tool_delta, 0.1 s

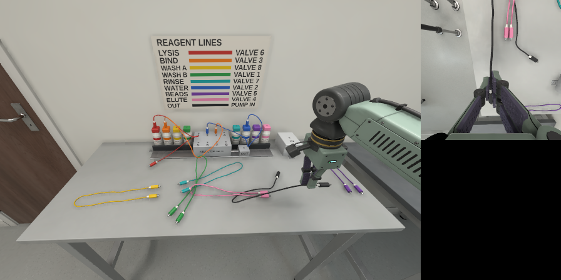R 293 366 302, 13 99 0, 2 0 100, 3. Base. Head 6 36. Camera 1364, 0 58 81, 100 0 0

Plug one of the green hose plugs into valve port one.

R477489534500502503497 B500500500 E500501
